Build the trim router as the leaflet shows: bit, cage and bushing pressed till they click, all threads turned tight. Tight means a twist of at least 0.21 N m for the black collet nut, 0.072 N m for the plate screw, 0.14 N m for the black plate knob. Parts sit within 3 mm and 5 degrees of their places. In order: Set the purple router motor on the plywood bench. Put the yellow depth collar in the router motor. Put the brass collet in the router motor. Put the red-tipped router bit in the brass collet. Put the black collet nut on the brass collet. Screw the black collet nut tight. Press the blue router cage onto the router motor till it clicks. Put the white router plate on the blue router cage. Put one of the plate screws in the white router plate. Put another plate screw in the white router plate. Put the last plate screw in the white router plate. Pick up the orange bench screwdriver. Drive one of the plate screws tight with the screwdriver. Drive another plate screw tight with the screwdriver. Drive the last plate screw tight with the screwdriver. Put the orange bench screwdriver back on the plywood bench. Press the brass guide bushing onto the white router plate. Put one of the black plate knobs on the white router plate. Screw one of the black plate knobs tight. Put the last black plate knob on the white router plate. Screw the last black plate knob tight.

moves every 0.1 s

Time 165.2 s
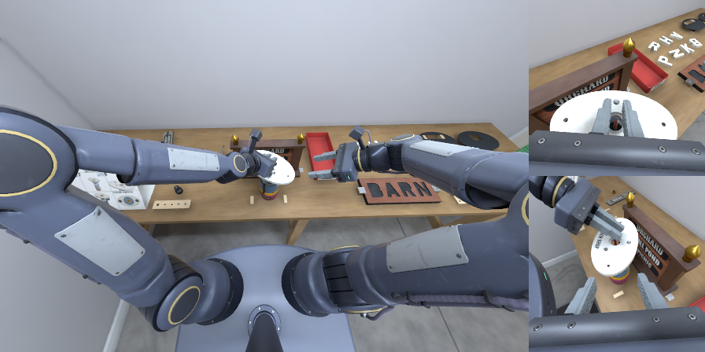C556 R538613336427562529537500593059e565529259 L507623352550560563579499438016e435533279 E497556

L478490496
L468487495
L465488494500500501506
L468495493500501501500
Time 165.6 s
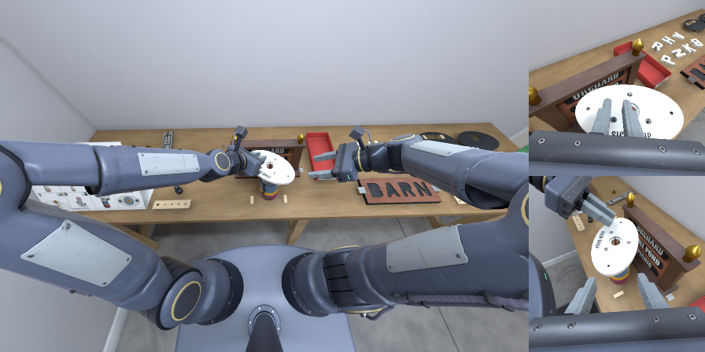C556 R538613336427562529537500593059e565529259 L496619351549560563579500438016e426532270 E497556

L475503493
L477508494
L478508493500501500500
L478509492
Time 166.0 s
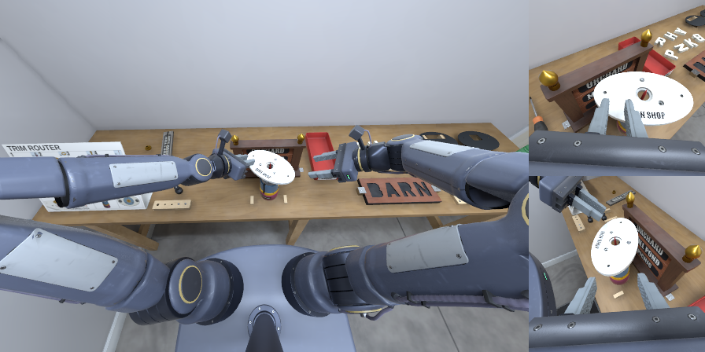C556 R538613336427562529537500593059e565529259 L486621348550560562578500437022e416535267 E497556

L478510492499501500500
L479510492
L478511493500501500500
L475512492500501501500
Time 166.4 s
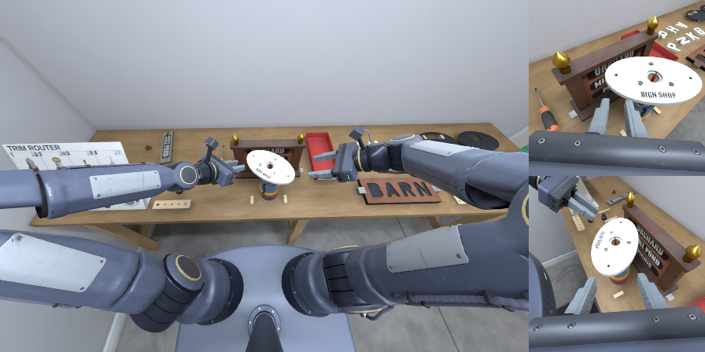C556 R538613336427562529537500593059e565529259 L477625345551561561577500436022e407540265 E497556

L470514490499502501500
L467516489
L462519488500502500500
L457522487500502500500
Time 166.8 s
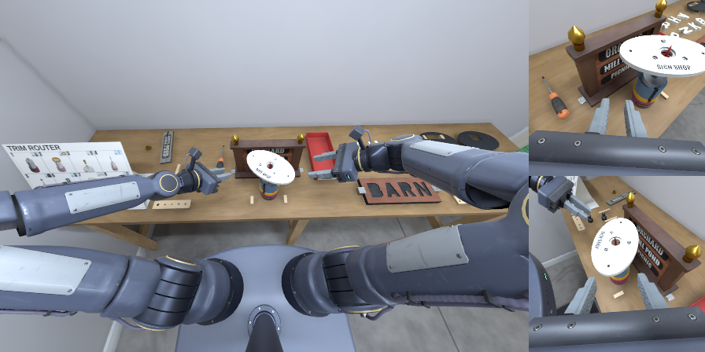C556 R538613336427562529537500593059e565529259 L464632341552561559575500434022e393549258 E497556

L454524488499502501500e462538470
L454525489499502501500e467540470
L454527491499502501500e472540471
L455527492499502501500e477539473
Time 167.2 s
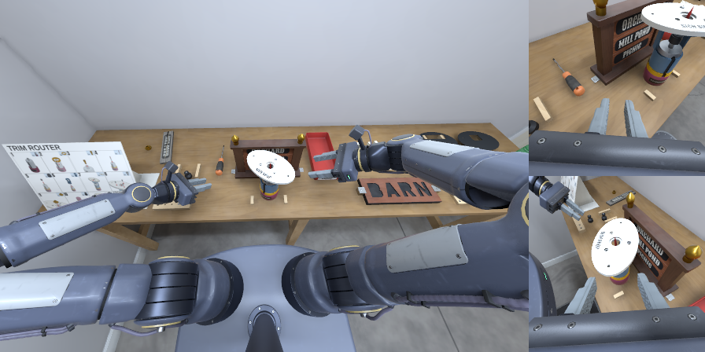C556 R538613336427562529537500593059e565529259 L445643337554562557572500431022e378566246 E497556

L455528494499502501500
L455528495499502501500
L455529496499502501500
L455529496499502501500
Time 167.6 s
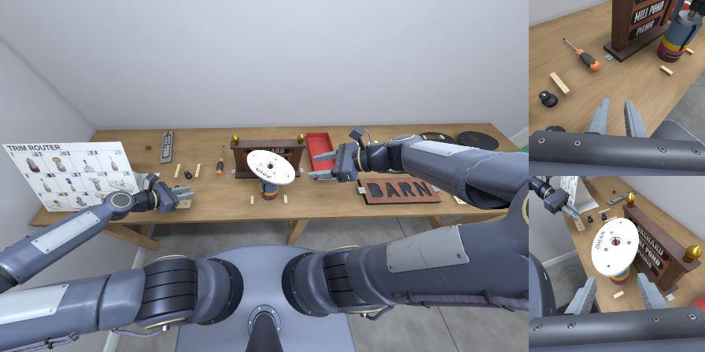C556 R538613336427562529537500593059e565529259 L426655335555563554570500429022e371583236 E497556

L457528495499502501500e493532487
L459527494499502501500e494532488
L467524492
L479519491500501501500
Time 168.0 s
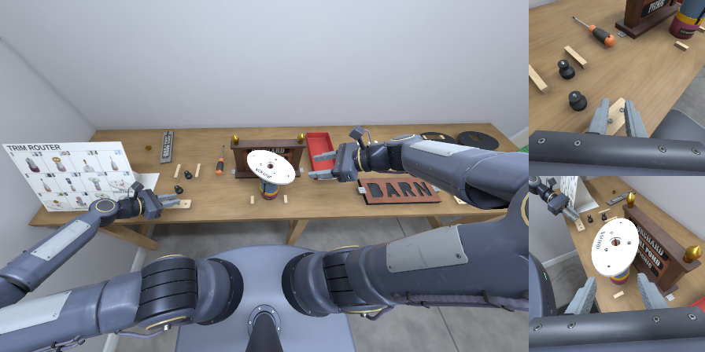C556 R538613336427562529537500593059e565529259 L409666332557564552568499427022e369596231 E497556

L490511493
L497503497
hold
hold
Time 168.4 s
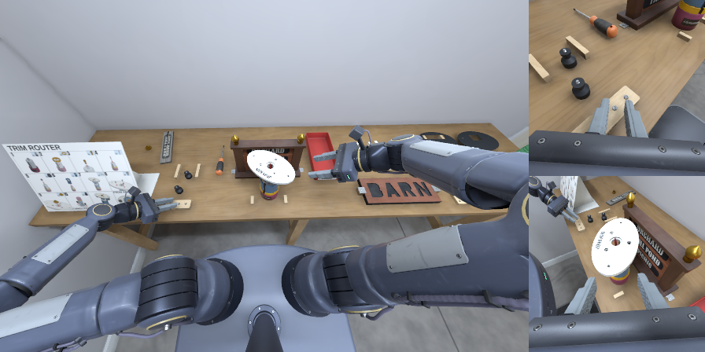C556 R538613336427562529537500593059e565529259 L406669331556564552568500426022e369598229 E497556

L501499500
hold
L502499500
hold
L502499500
hold
